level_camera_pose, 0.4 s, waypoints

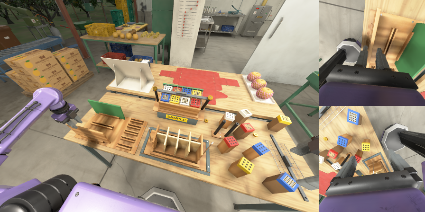R 427 355 87, -1 100 0, -55 0 -84, 94. L -473 514 344, 0 100 0, 26 0 96, 27. Base. Head 13 47. Camera 677, 0 73 69, 100 0 0
R607589272499600500445500416094 L382629336500600500526500596027 B500500500 E500500

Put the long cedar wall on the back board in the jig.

L381646336500600500526500596027
